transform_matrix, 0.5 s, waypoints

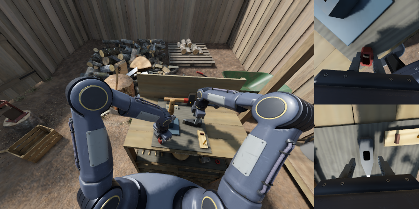R 519 -205 75, -1 0 -100, -100 -1 1, 58. L 360 15 46, 0 0 -100, -72 -70 0, 28. Base. Camera 54 8 664, 70 8 -71, 11 -99 0
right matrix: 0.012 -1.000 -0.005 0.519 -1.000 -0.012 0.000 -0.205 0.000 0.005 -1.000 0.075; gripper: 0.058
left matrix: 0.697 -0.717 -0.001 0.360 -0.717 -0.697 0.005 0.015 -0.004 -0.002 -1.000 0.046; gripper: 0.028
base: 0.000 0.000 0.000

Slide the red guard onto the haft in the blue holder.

right matrix: 0.012 -1.000 -0.005 0.519 -1.000 -0.012 0.000 -0.205 0.000 0.005 -1.000 0.076
left matrix: 0.347 -0.938 0.006 0.396 -0.938 -0.347 0.004 -0.003 -0.002 -0.007 -1.000 0.244; gripper: 0.000
